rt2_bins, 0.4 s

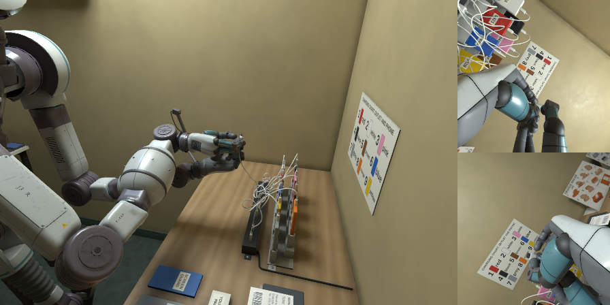R 728 13 374, 96 28 -2, 28 -96 1, 10, tips 24 37 133, 26 80 135, 8 55 97. L 729 16 352, 45 -37 81, -89 -16 42, 0, tips 21 -46 152, 24 -68 156, 9 -56 78. Base. Camera 613 -796 718, 9 90 -44, 100 -9 2

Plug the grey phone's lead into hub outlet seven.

0 93 90 136 126 125 129 235 128 128 128 128 128 128 128 127 125 128 128 115 165 129 125 255 127 132 130 127 123 130 128 128 128 128 128 128
